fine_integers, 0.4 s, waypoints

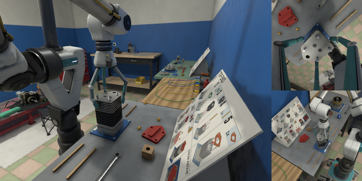R 297 -12 146, -1 0 -100, -97 -25 1, 106, tips 0 -59 199, 51 30 200, -53 30 200. Camera 612 -451 392, -37 86 -36, 92 39 -2
29651,-1222,14588,24762,-19182,-163,10645,0,-5929,19903,5086,2982,19971,-5253,3030,19955

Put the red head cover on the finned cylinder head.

29664,-1165,20885,24864,-19271,13,10607,0,-5923,19880,5124,2991,19970,-5167,2996,19956
